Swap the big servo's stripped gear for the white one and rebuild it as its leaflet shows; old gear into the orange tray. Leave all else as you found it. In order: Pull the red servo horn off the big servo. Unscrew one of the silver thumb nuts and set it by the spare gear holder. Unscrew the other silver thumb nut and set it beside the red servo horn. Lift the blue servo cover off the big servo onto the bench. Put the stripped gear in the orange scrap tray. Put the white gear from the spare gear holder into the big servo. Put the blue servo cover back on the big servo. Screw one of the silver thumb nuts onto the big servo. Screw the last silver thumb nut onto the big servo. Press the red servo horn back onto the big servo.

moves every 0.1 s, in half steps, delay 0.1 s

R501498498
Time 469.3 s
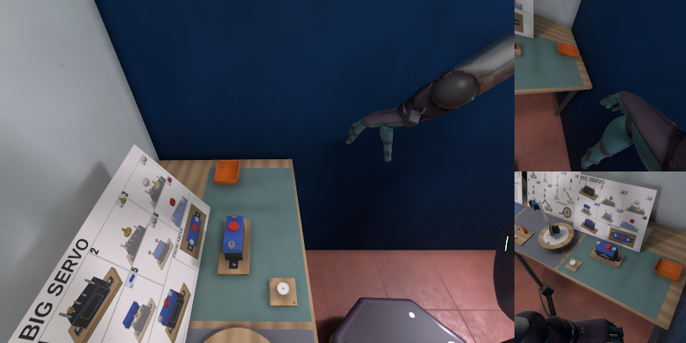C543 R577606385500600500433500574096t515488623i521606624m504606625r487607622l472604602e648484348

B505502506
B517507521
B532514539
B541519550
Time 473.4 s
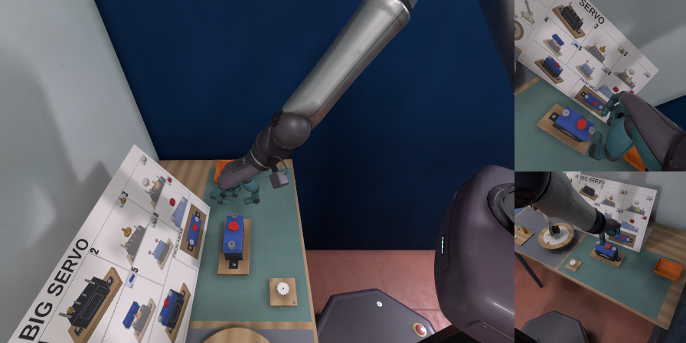C543 R483615341498600500400498495018t517523606i517568607m506544573r490540565l478539559e566493361

R489576491502476501500i499503501r500500501
R498548495
R503524499499494502500
hold
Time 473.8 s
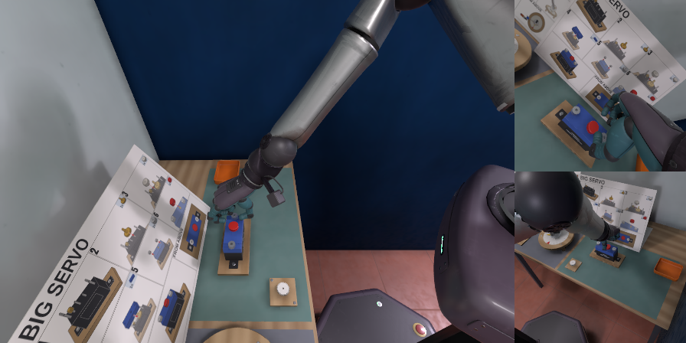C543 R480627339498600500402498482019t516523606i517570608m506544574r490540566l478539560e560507367

hold
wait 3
R503496499
hold
hold
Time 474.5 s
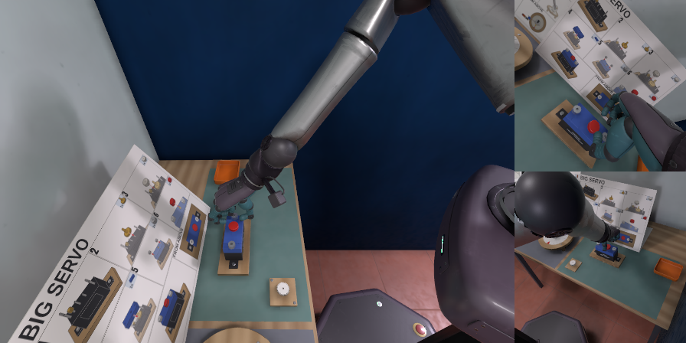C543 R480628339497600499402497481019t516523606i517570608m506544574r490540566l478539560e561509368

R503498499
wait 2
R502514501
R501528503
R500536504e499544517
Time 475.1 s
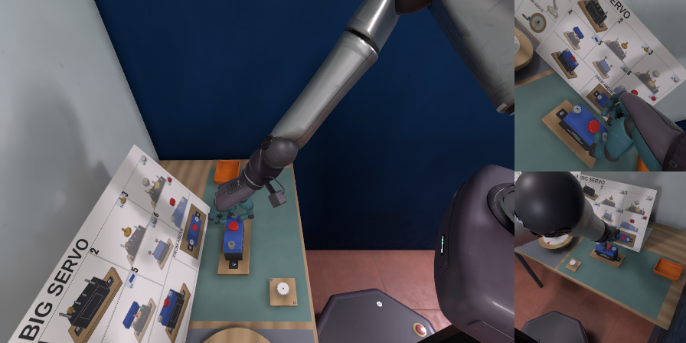C543 R480628339497600499402497481019t516523606i517570608m506544574r490540566l478539560e561509368

R500534504
R502528501
R503524499
R503516499
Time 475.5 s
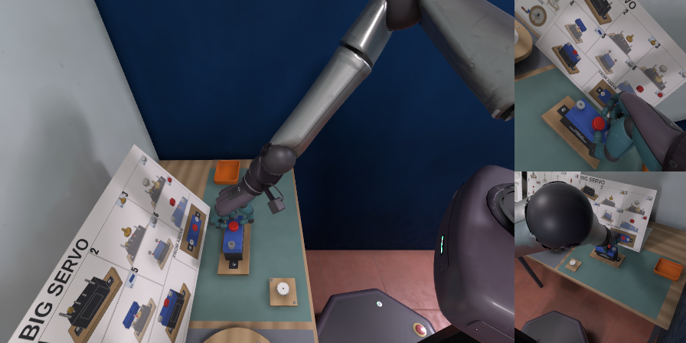C543 R480634339497600499402497481019t516523606i517570608m506544574r490540566l478539560e561516371

hold
hold
hold
R503502499t501504501i501495501
R502500501
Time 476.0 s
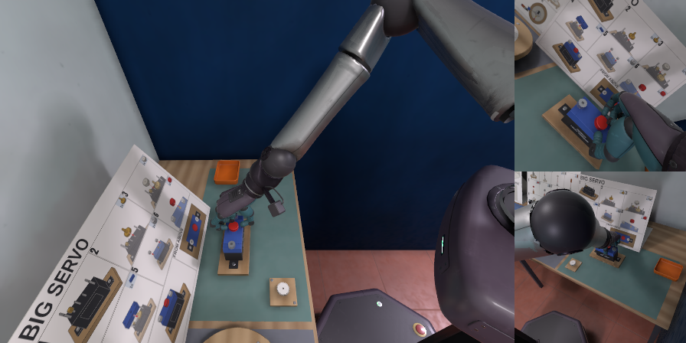C543 R480635339497600499402497481019t516523606i517570607m506544574r490540566l478539560e561518371

hold
Rt501503500i500496500
R503502499i499500500
Rt500498500i500499500
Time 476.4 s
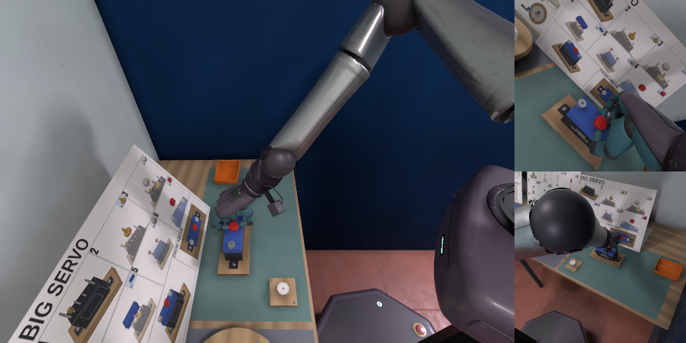C543 R480635339497600499402497481012t517527606i518566608m506544574r490540566l478539560e561517371

Rt500501499i501496498m500500499r500500499l501500499
Rt500504498i501492497m500500497r500500497l501500497
Rt500507498i501491496
Rm500500497r500500497l501500497
Rt501508498i502490497m500500497r500500497l501500497
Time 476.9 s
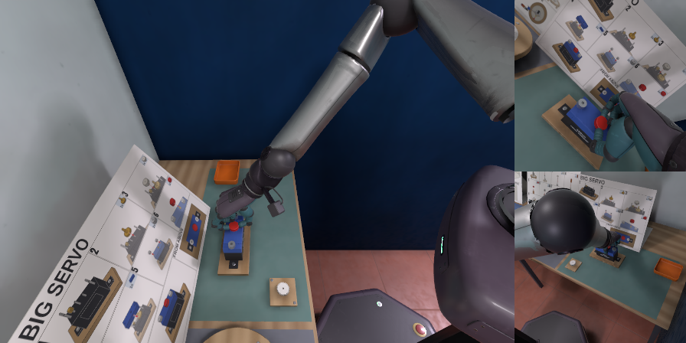C543 R480635339497600499402497481010t517528605i518564607m506543572r490540564l479539558e561517371

Rm500500497
Rm500500497r500500497l500500498
Rm501500497r500500497l500500498
hold
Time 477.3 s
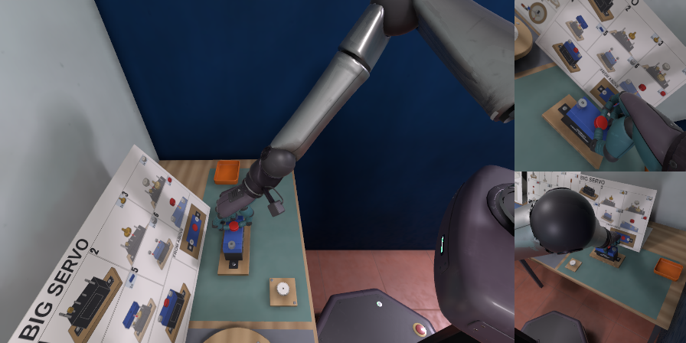C543 R480635339497600499402497481009t517529606i518564608m506544568r490540560l479539555e561517371

Rt500505498i501492497m500500497r500501498l500501498
Rm500500497r500501498
Rt500504498i500493497m500501498
Rt501509496i502488494r499502499l500501500
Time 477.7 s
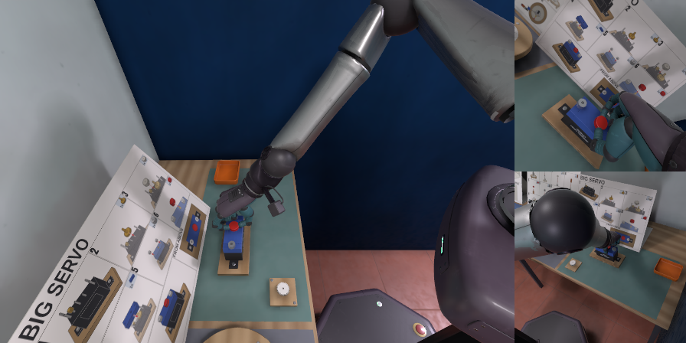C543 R480635339497600499402497481009t517529606i518564608m506544564r490541558l479540552e561517371

R503498499t502517491i504481489m500501501r499502500
R503494499t503521489i505478486m500501500l500501500
R501488498t502522489i505477486r500501499l500501499
R500484500m500500499
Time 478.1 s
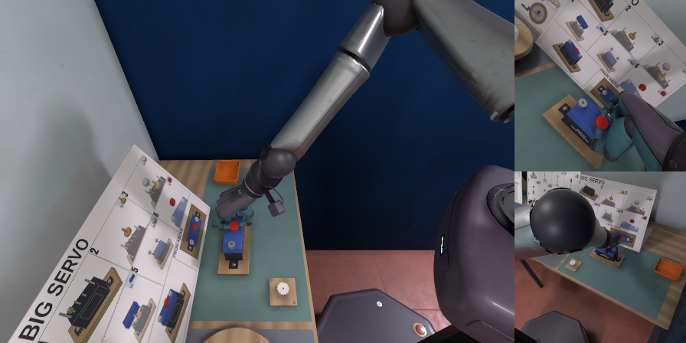C543 R480635339497600499402497481009t518530606i518563607m507545564r490542557l478541552e561517371

R503478499
R503484499
R502490501
hold
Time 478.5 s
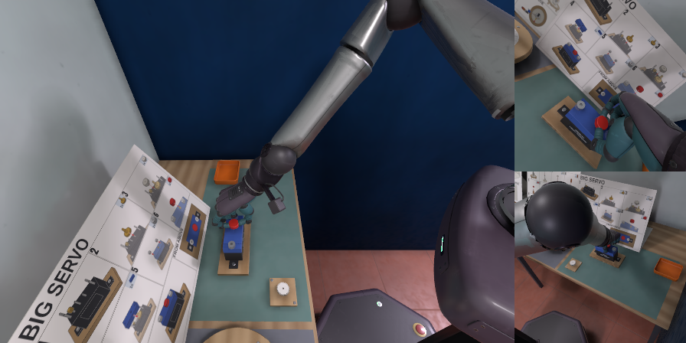C543 R480633339497600500402497481009t517530606i518562607m507545563r490543556l478542551e561515370

hold
hold
R504480500500512500500t503518491i504481490m500500499
R509460504500526500500t502514493i503485492
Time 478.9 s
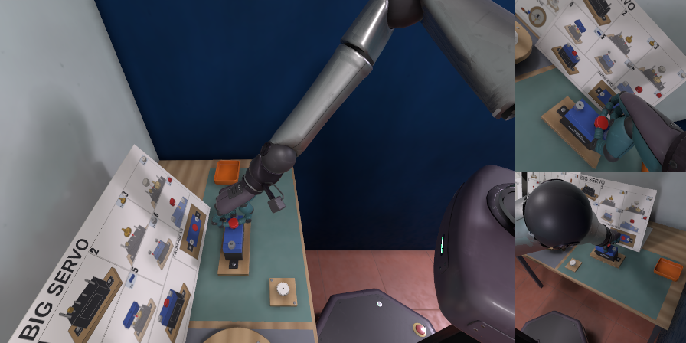C543 R480632339497600499402497481009t517530606i518562607m507545563r490543556l478542551e561514370

R530436515500554500500t501512495i502487494e541458500
R554428532500578500500t500510496i502488495
R584440547500592500500t500508496i502489495
R605464560500596500500t500507496i502490495
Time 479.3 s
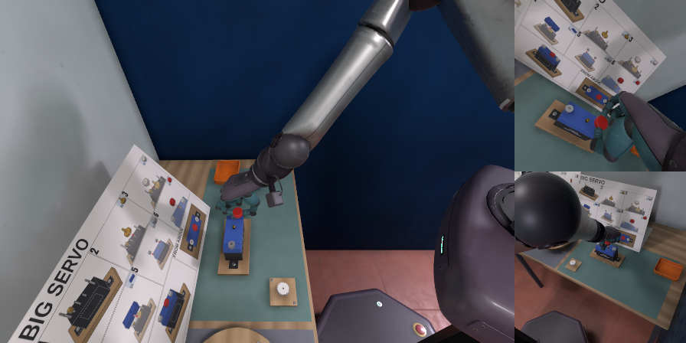C543 R486622343497600500401497514009t518530606i518563608m507545562r490543556l478542551e567508370

R613496566501600498500t500507497i502490495
R611526565501604498500t500506497e538542527
R594564556501608498500t500505498i502491496e501586533
R573596542501608498500e465624531
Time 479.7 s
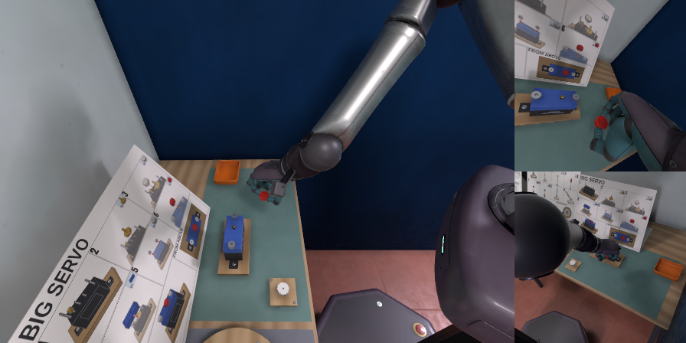C543 R504622354498600501425498566009t518530606i518564609m507545562r490543556l478542551e578508374

R545620526501604498500e436646523
R525630513503594499500i501491496e421656505
R512620503503578499500e430644496
R505602498503562499500
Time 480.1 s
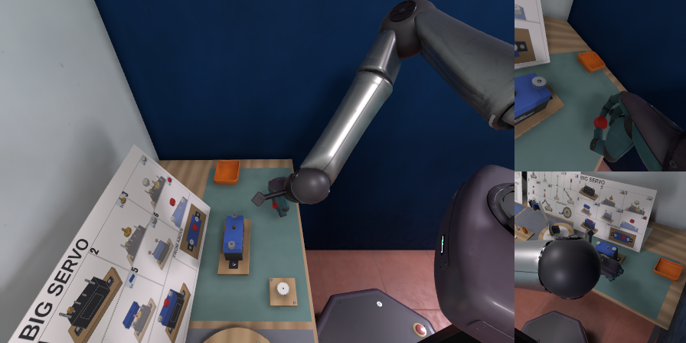C543 R511641359499600502475498597010t518530606i518564609m507545562r490543556l478542551e571530378

R503574497501540498500
R502552496501522498500
Rt500505498
R503510499
